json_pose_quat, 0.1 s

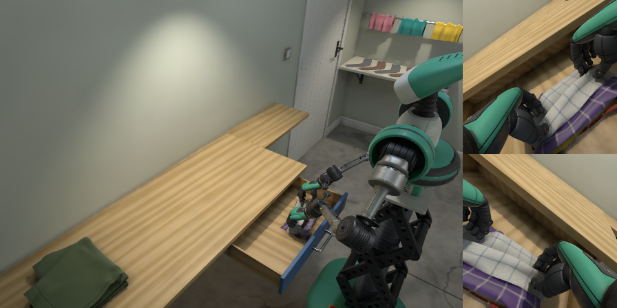R 364 24 775, -5 13 -99, 98 17 -3, 20, tips 15 29 124, 21 64 125, 4 64 125, -13 66 122, -27 68 109. L 326 179 774, -4 -13 -99, -100 1 4, 21, tips 15 -29 124, 21 -65 125, 4 -65 125, -12 -65 122, -28 -67 109. Base. Camera -80 1282 1924, 49 -67 -56, -80 -60 1
{"right": {"position": [0.364, 0.024, 0.775], "rotation": [0.060, -0.643, -0.763, -0.032], "gripper": 0.020, "thumb": [0.015, 0.029, 0.124], "index": [0.021, 0.064, 0.125], "middle": [0.004, 0.064, 0.125], "ring": [-0.013, 0.066, 0.122], "little": [-0.027, 0.068, 0.109]}, "left": {"position": [0.326, 0.179, 0.774], "rotation": [0.060, 0.704, -0.707, 0.035], "gripper": 0.021, "thumb": [0.015, -0.029, 0.124], "index": [0.021, -0.065, 0.125], "middle": [0.004, -0.065, 0.125], "ring": [-0.012, -0.065, 0.122], "little": [-0.028, -0.067, 0.109]}, "base": [0.000, 0.000, 0.000]}

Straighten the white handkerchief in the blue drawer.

{"right": {"position": [0.364, 0.026, 0.774], "index": [0.021, 0.064, 0.126], "middle": [0.004, 0.065, 0.125]}, "left": {"position": [0.325, 0.178, 0.773], "middle": [0.004, -0.064, 0.125], "ring": [-0.012, -0.065, 0.121]}}
